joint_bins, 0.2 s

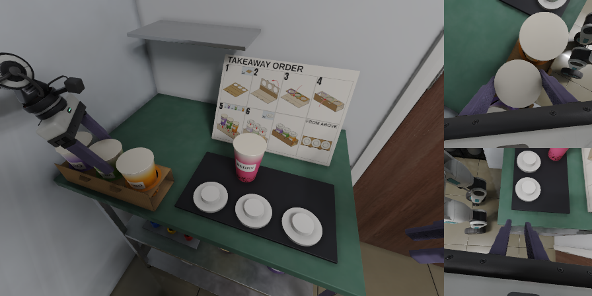R joints 10 70 3 121 -79 90 -45, 367 -284 143, 10 49 -87, 98 -20 0, 30. L joints 80 81 -79 96 -77 77 -47, 455 411 112, 17 -29 -94, -87 -49 0, 91. Torso joints 335. Base. Head 14 44. Camera 150 19 509, 70 17 -69, 23 -97 0

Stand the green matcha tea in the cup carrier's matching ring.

129 128 127 128 128 128 128 59 127 128 128 128 128 126 127 216 128 128 128 128 128 128
